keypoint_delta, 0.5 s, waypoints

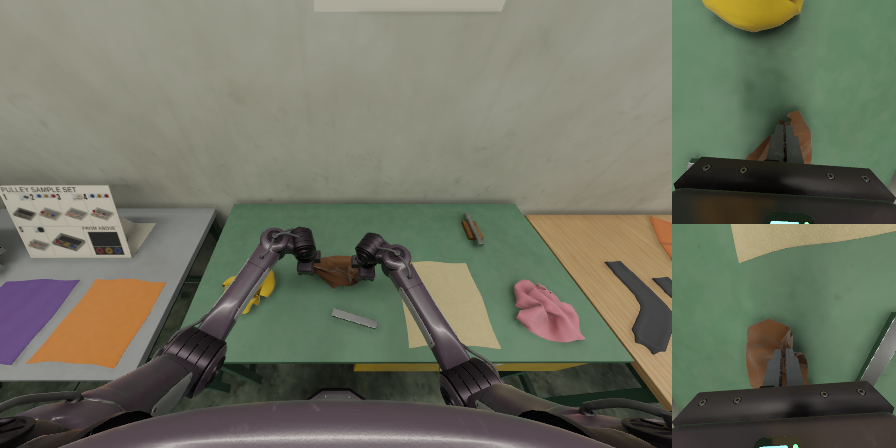R 94 705 395, 0 98 21, -2 21 -98, 5. L -94 705 415, 1 98 21, 2 -21 98, 2. Base. Head 0 49. Camera 1652, 0 75 66, 100 0 0

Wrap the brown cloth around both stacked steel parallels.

R526486543501486531502491541 L490487530502487531502490542 B500500500 E499499
